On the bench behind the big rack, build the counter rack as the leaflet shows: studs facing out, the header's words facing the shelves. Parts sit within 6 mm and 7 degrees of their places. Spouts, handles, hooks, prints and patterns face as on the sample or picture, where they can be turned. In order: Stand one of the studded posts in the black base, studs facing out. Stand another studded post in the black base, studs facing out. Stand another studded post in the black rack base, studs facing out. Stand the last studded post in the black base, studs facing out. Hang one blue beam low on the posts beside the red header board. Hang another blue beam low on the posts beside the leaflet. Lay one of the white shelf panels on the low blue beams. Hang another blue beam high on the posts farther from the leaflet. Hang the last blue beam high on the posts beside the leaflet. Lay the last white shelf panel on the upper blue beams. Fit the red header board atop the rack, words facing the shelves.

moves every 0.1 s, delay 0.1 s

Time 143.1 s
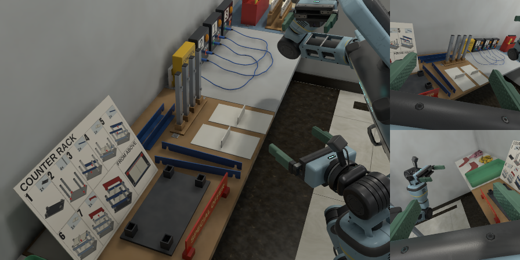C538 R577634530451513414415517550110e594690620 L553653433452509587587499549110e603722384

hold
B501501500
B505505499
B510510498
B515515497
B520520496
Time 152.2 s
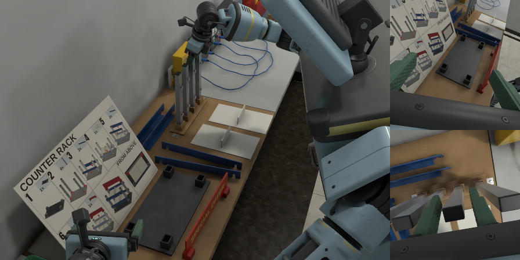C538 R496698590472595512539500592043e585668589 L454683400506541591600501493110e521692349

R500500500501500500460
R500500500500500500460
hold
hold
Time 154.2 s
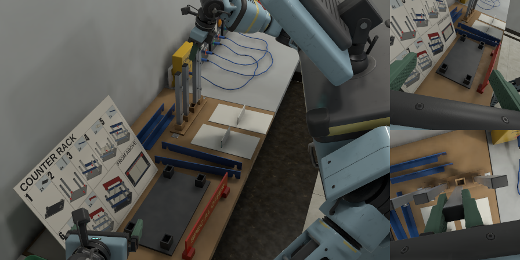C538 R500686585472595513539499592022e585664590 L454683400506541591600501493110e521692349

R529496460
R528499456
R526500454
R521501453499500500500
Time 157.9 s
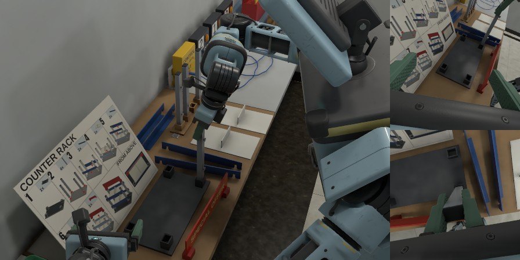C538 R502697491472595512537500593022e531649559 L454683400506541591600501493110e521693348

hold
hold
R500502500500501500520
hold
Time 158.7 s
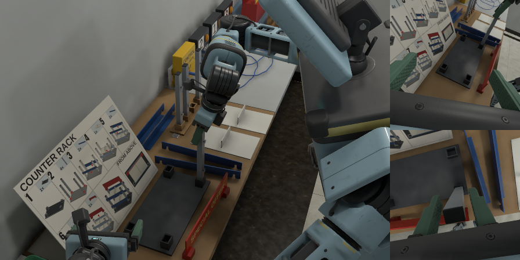C538 R502699490472595512538500592042e531650559 L454683400506541591600501493110e521693348

hold
hold
hold
R501495499500499500500
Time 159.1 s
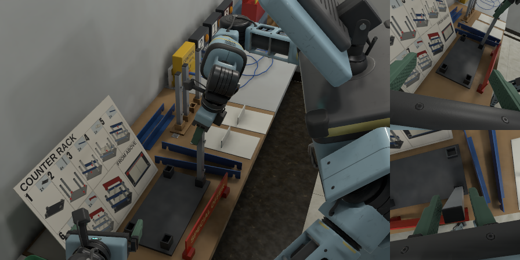C538 R502699490472595512538500592042e531650559 L454683400506541591600501493110e521693348

R503489499
R505483498
R506478498
R507474502500501500500e502478501
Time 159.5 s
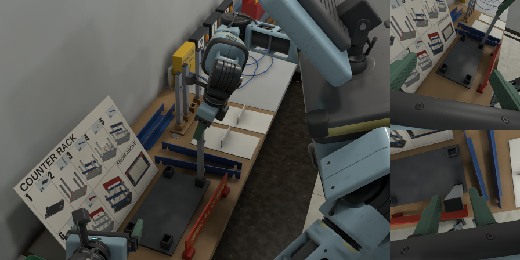C538 R504693490472595512538500593042e531648559 L454683400506541591600501493110e521693348

R507473507500504499500e506469505
R504478517500508499500e511475511
R501485527500511499500
R500492536500514500500
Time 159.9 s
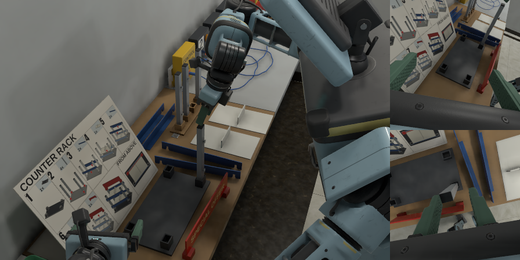C538 R506683495473595514545499589042e533637562 L454683399506541591600501493110e521692348

R499496542500516500497
R498500545500518499500
R498501546500518499500
R498500546500518500500
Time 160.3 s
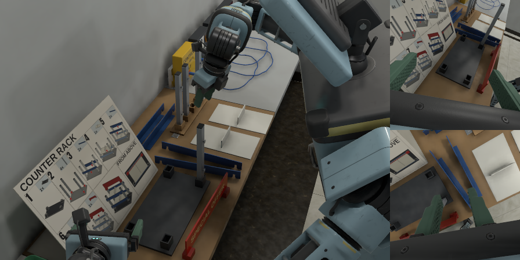C538 R506682513479596520566499575039e544638572 L454683400506541591600501493110e521692348

R498500545500518500500e527500519
R499500544500518499500
R499500544500518499497
R498500544500518500500
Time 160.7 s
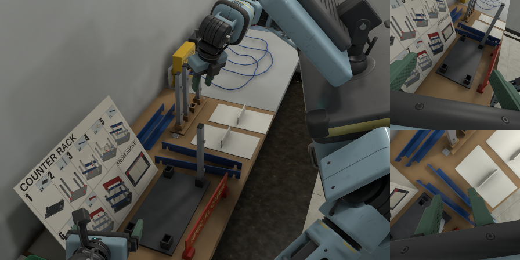C538 R505682533485596524584499554039e556639581 L454683400506541591600501493110e521693348

R498500545500518500500
R499500545500518500500
R499500545500518500500
R498500543500517500500
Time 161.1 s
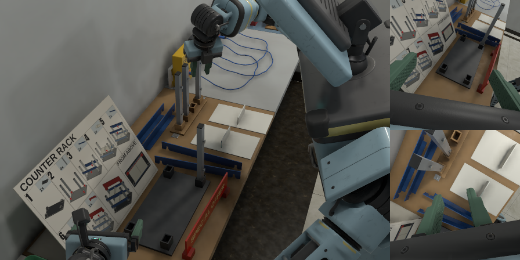C538 R505682553493596527596499529036e566641586 L454683400506541591600501493110e521693348

R498500544500517500500e514499505
R498500544500518500500e512498504
R499500544499518500500
R499501544499518500500
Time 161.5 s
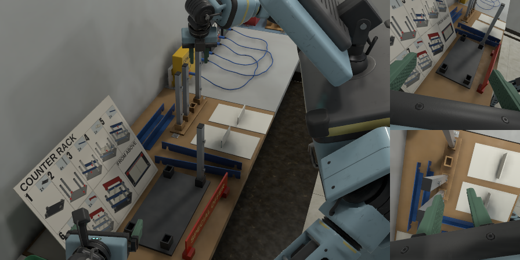C538 R504682572501596527600499502036e572641589 L454683400506541591600501493110e521692348

R499501543500517500500
R498501542500517500500
R498502541500517501500
R499503534500514501500
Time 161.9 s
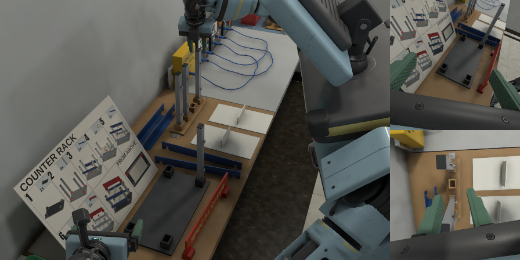C538 R504682591508597525597498476036e574642589 L454683400506541591600501493110e521692348

R499505527501511500500
R499506517501507500500
R499506508500503500500
R500503503500501500500
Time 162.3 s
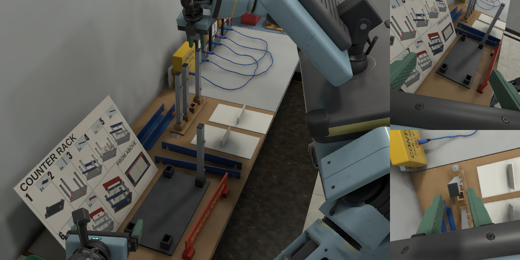C538 R503684602511597523592499461036e573643589 L454683400506541591600501493110e521692348

hold
R500500500
hold
R500501500
R500504500
R501508501
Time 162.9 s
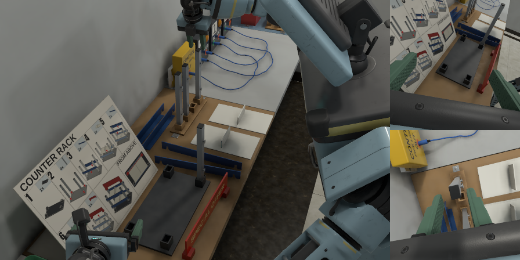C538 R503685602511597523592499461036e573643589 L454683400506541591600501493110e521692348

R502515503
R502520504
R502523505
R502522505
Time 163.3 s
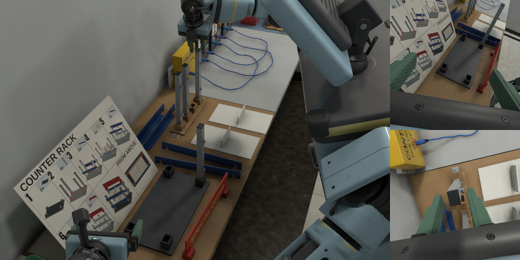C538 R504691603511597523592499461036e574645589 L454683400506541591600501493110e521692348

R502517504
R502510503
R501505502
hold
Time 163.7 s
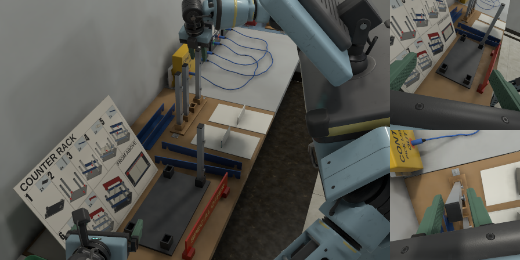C538 R505699605511597523592499461036e575647590 L454683400506541591600501493110e521692348

hold
R500500499500500500464
hold
hold
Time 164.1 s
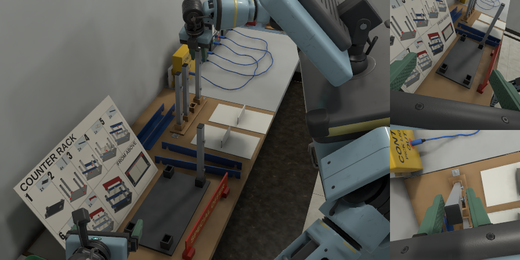C538 R505699605511597523592499461026e576647590 L454683400506541591600501493110e521692348

hold
R500500500
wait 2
R500497500
R500492500e500494500
R500485499
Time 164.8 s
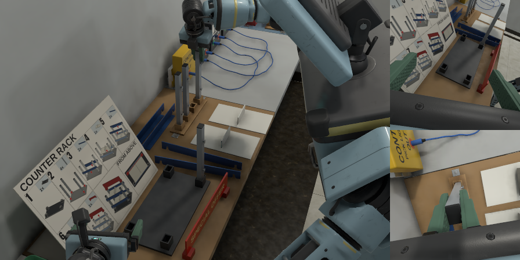C538 R505699605511597523592499461016e576647590 L454683400506541591600501493110e521692348

R500481498500499500500
R501480493500497500500
R503482487500494500500
R503486479500490500500
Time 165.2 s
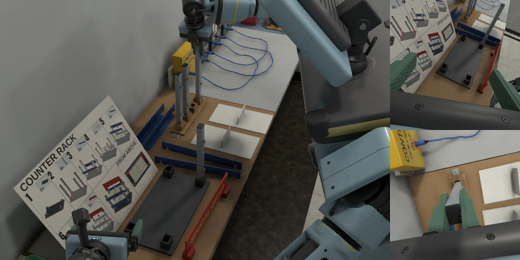C538 R505692604511597524593499463016e576644590 L454683400506541591600501493110e521692348

R504492472500486500500
R504496467500484500500
R504498464500482500500
R503499462499481500500
